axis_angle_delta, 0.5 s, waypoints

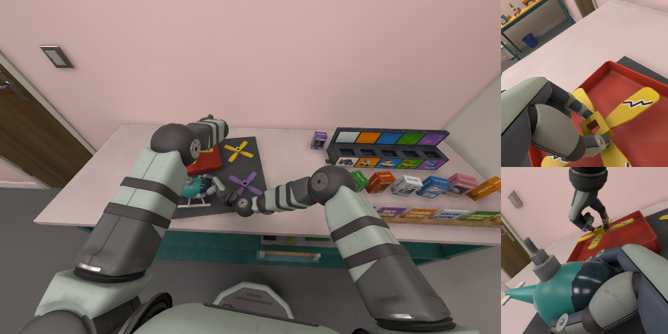R 450 256 73, -19 97 -18, 98 20 0, 66, tips 13 0 104, 17 77 106, 4 80 105, -11 76 103. L 648 343 73, 32 7 -94, 20 -98 -1, 14, tips 13 -18 105, 13 -52 106, 5 -38 52, -9 -36 47. Base. Head 8 49. Camera 133 12 591, 65 9 -76, 14 -99 0

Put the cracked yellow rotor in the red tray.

right position: 0.0 0.0 0.1; rotation: -0.26 0.75 0.61 0.7; gripper: 5.1; thumb: 0.2 3.1 -0.3; index: -0.1 -1.8 0.0; middle: 0.0 -0.9 0.0; ring: 0.1 -0.4 0.0
left position: 0.3 0.0 -3.9; rotation: -0.53 -0.50 -0.69 0.7; gripper: 0.0; thumb: 0.1 -1.0 -0.2; index: 0.2 0.9 -0.3; middle: 0.0 0.0 0.1; ring: 0.0 0.0 0.0
base: 0.0 0.0 0.0
